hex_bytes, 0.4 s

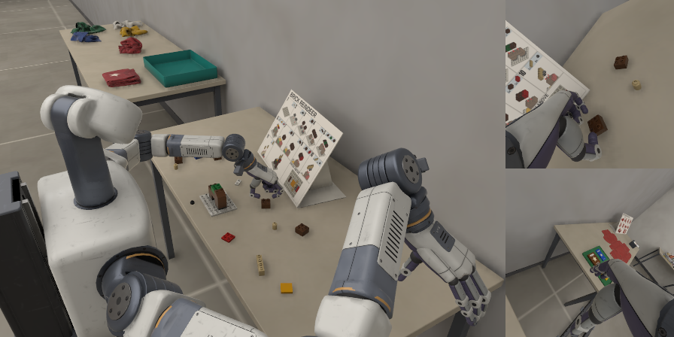R 292 525 455, 0 100 0, 80 0 -60, 96, tips 15 -12 123, 21 106 124, 4 106 125, -13 107 122, -28 104 102. L 29 823 1128, -1 100 0, -100 -1 1, 24, tips 16 -20 106, 17 -74 107, 6 -44 74, -10 -40 66, -21 -39 60. Base. Camera 853, -1 53 85, 100 2 0

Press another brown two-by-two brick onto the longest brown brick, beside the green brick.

8008008008008008000008008008008008008008008008008008008008008008008067F582F80B810809BF6800800800800800800800800800800800800800800800800800800
